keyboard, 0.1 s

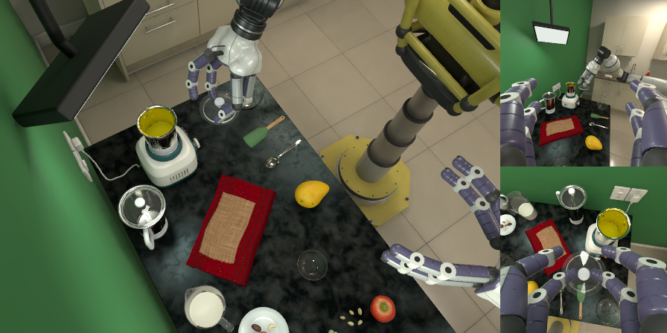R -52 939 651, -35 88 -32, -67 0 74, 83, tips 29 -57 234, 29 52 234, -29 26 232, -29 -25 232. L 403 723 252, -75 7 65, 65 -8 76, 202, tips 29 117 235, 29 -117 234, -29 -117 234, -29 117 234. Camera 2122, 5 90 43, 100 -6 0

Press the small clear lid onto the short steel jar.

R> a26 r1 s4 x1
